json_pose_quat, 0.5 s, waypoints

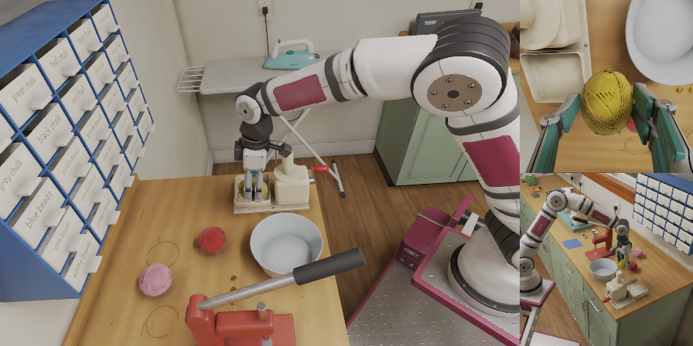R 492 -531 157, 6 -10 -99, 73 68 -2, 62. Camera 856 -100 724, -49 -54 -68, -69 72 -7
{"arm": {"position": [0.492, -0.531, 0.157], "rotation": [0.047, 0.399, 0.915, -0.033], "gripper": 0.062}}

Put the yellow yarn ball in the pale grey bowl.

{"arm": {"position": [0.519, -0.419, 0.181], "rotation": [0.122, 0.427, 0.893, -0.080], "gripper": 0.060}}
